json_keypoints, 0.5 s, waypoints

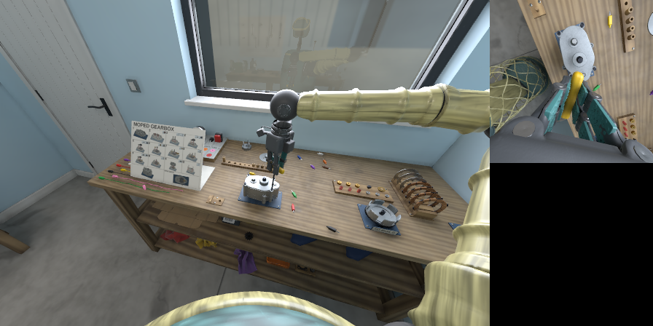R 590 -184 227, 2 1 -100, 55 -83 0, 15. Base. Camera 135 -11 618, 78 -10 -62, -13 -99 0
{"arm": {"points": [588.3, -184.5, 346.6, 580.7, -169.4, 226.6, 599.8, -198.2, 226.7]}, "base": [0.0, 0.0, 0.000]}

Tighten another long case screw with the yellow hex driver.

{"arm": {"points": [593.5, -183.9, 342.5, 588.6, -175.0, 222.5, 599.5, -191.8, 222.5]}, "base": [0.2, 0.0, 0.000]}
